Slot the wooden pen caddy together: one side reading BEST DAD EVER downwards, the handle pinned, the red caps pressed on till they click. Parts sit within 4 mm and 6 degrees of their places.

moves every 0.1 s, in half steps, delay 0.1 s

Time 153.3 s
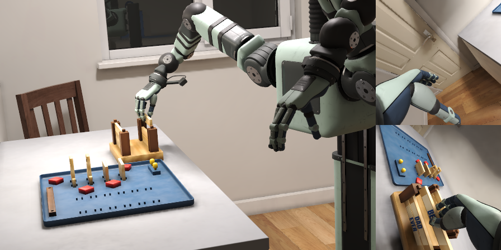C512 R461602764491600500424493436007t511532605i521557607m503547605r492534556e508520741 L546567526501600500587500550081t513510603i518411604m503411605r489410602e574489594

R501504498
R503504499
R503504499
R503502499
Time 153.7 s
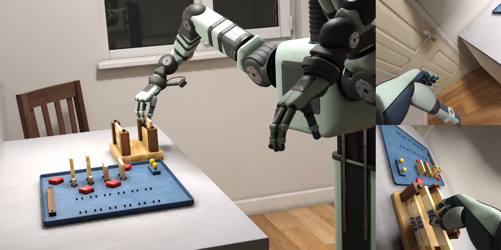C512 R461604764491600500423493436007t511532605i521557607m503547605r492534556e508521741 L546567526501600500587500550081t513510603i518411604m503411605r489410602e574489594

R503502499
R503500499
hold
hold
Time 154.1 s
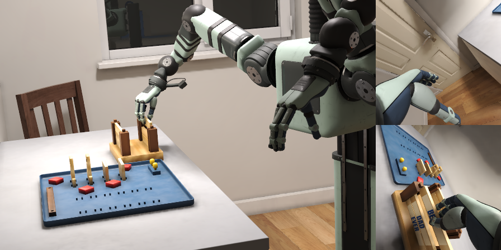C512 R461604764491600500423493436007t511532605i521557607m503547605r492534556e508521741 L546567526501600500587500550081t513510603i518411604m503411605r489410602e574489594

R503504499
R503514499498500499500
R503520499
R503520499
R503514499
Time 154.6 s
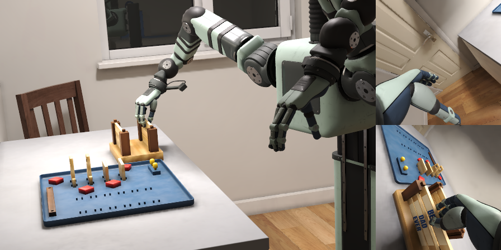C512 R461608764492600499423493436007t511532605i521557607m503547605r492534556e507524742 L546567526501600500587500550081t513510603i518411604m503411605r489410602e574489594

R503508499
R503504499
hold
hold
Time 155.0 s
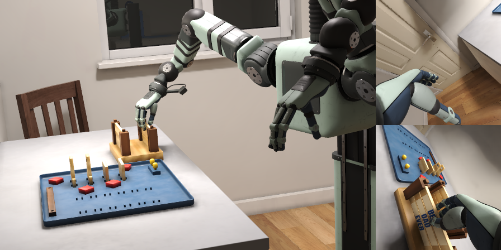C512 R461610764492600499424493436007t511532605i521557607m503547605r492534556e507524743 L546567526501600500587500550081t513510603i518411604m503411605r489410602e574489594

Rt497493500i497501499m500505500
Rt498493499
Rt499494499
Rt499492499i499499499m500505499
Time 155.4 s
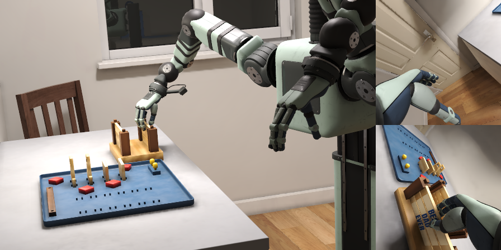C512 R461610764492600499423493436015t509526605i518558606m503551605r492534556e507524743 L546567526501600500587500550081t513510603i518411604m503411605r489410602e574489594

Rt499495500m500505500
Rt499497500
hold
Rt499501499
hold
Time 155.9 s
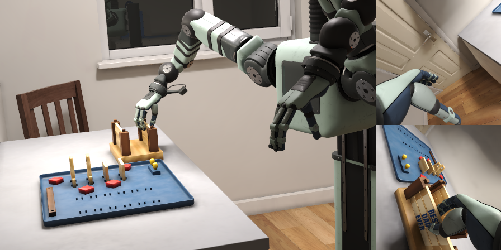C512 R461610764492600499423493436021t508523604i517556605m503556605r492534556e507524743 L546567526501600500587500550081t513510603i518411604m503411605r489410602e574489594

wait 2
R503488499t505500501i503500500m502499500
R501474498t505502500i502500500r500500499
R492460490500502500500t505507499i501498500m502497499r500500498
R479452477500506500500t502500500i501501500m501500500r500500499
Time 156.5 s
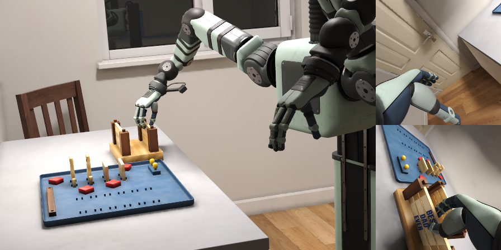C512 R460607764492600499423493436019t512524604i519556605m505555605r492534555e508521741 L546567526501600500587500550081t513510603i518411604m503411605r489410602e574489594

R458454453498512499500i501500500
R444464431497516501500r500500501
R440478414497518501500
R445488405497520501500
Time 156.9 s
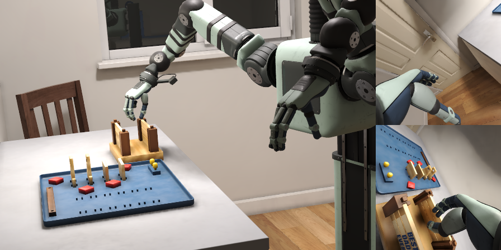C512 R450598753492600499417492444019t513524604i520556605m505555605r492534555e503513728 L546567526501600500587500550081t513510603i518411604m503411605r489410602e574489594

R458496399497518501500
R470502395496518502500
R480508391496518502500
R491512392497518501500
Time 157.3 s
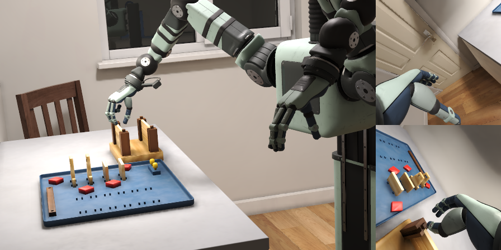C512 R440598730491600498410491457020t513523604i520556605m505555605r492534555e500507710 L546567526501600500587500550081t513510603i518411604m503411605r489410602e574489594

R503516392497518501500
R512520400497516501500
R518524413499514502500
R522528426499512502500
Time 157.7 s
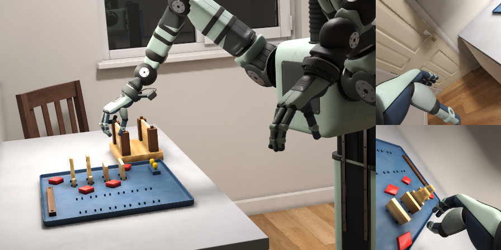C512 R441602707490599497405490469020t513523604i520556605m505555605r492534555e500504691 L546567526501600500587500550081t513510603i518411604m503411605r489410602e574489594

R520530449497510501500
R515532467498506499500
R509528482500504500500
R503520495
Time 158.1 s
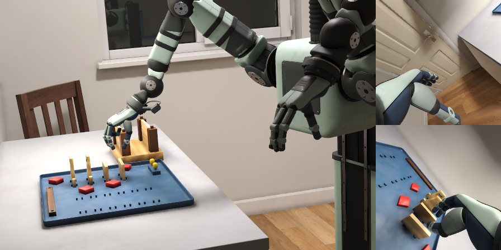C512 R444609697490599498404490475020t513523604i520556605m505555605r492534555e499507684 L546567526501600500587500550081t513510603i518411604m503411605r489410602e574489594

R502508501
hold
hold
R500506500
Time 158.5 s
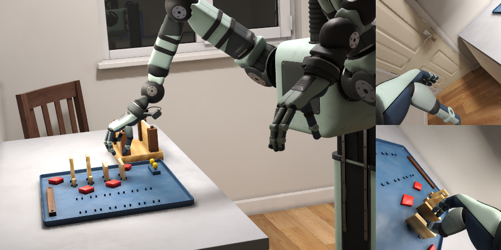C512 R444611696490599498404489476020t513523604i520556605m505555605r492534555e498508684 L546567526501600500587500550081t513510603i518411604m503411605r489410602e574489594

R500516500
R502526501
R506532501
R506528501
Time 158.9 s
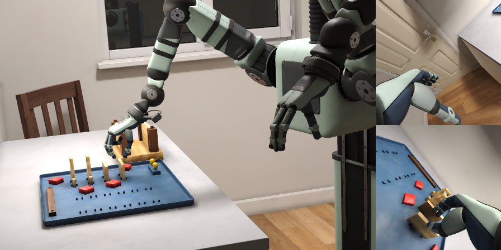C512 R444616696490599498404489476020t513523604i520556605m505555605r492534555e495511685 L546567526501600500587500550081t513510603i518411604m503411605r489410602e574489594

R504524500
R503516499
R503508499
R503502499
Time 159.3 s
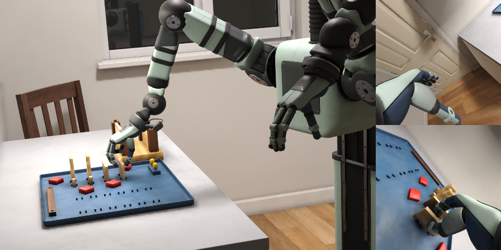C512 R445621696490599498404489476020t513523604i520556605m505555605r492534555e493515686 L546567526501600500587500550081t513510603i518411604m503411605r489410602e574489594

hold
hold
Rt500505500i497496500m498495500
Rt500507501i498496501m498495501
Rt500508500i498496500
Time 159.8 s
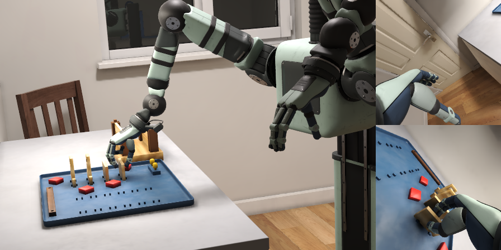C512 R445621696490599498404489476016t513525604i519554605m504553605r492534555e493515686 L546567526501600500587500550081t513510603i518411604m503411605r489410602e574489594

Rt500506500i500496500m499495500
Ri500496500m500495499
Rt500504500i500496500m500494499
Rt500507499i499496500m501494499
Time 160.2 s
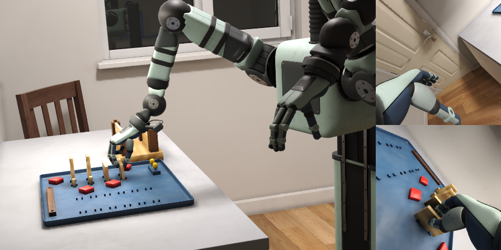C512 R445621696490599498404489476007t513530605i518550606m503549606r492534555e493515686 L546567526501600500587500550081t513510603i518411604m503411605r489410602e574489594

Rt500510498i499496500m501494499
Rt500512496i499496499m501492497
Rt499510497i500494499m500491496
Rt499508497i500493498
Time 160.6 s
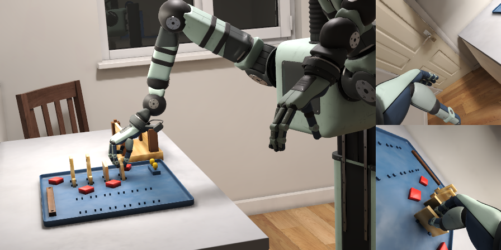C512 R445621696490599498404489476005t513531605i517549606m504548607r492534555e493515686 L546567526501600500587500550081t513510603i518411604m503411605r489410602e574489594

hold
R502498501
R502488501
R502474501500502500500
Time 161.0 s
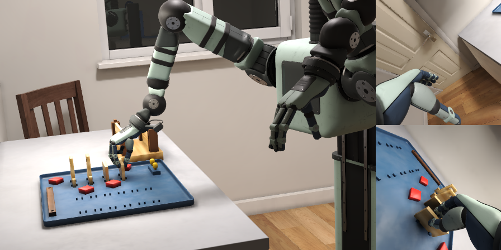C512 R445621696490599498404490476005t512529606i518546606m503546606r492534555e493514686 L546567526501600500587500550081t513510603i518411604m503411605r489410602e574489594

R499452506499506502500
R496436514499512502500
R493430526500526500500
R488432539500540500500
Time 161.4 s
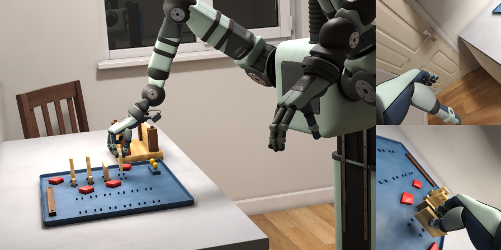C512 R444610699489599498402489483005t512529606i518546606m503546606r492534555e500505683 L546567526501600500587500550081t513510603i518411604m503411605r489410602e574489594

R485440547500546500500
R489450549500546500500
R493460550501546503500
R497466550501546503500
